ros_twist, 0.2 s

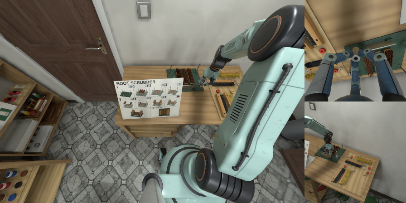R 507 -170 141, 2 -2 -100, 70 71 1, 17, tips 0 -15 146, 15 8 147, -15 8 146. Base. Head 0 62. Camera 34 210 741, 47 0 -88, 0 -100 0

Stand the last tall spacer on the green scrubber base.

twist: {linear: {x: 0.161, y: 0.158, z: 0.055}, angular: {x: -0.01, y: -0.04, z: 0.00}}
gripper: {position: 0.002}
thumb: {thumb_x: 0.000, thumb_y: 0.000, thumb_z: 0.000}
index: {index_x: 0.000, index_y: 0.000, index_z: 0.000}
middle: {middle_x: 0.000, middle_y: 0.000, middle_z: 0.000}
cmd_vel: {linear: {x: 0.000, y: 0.000}, angular: {z: 0.00}}
head: {pan: 0.00, tilt: 0.00}
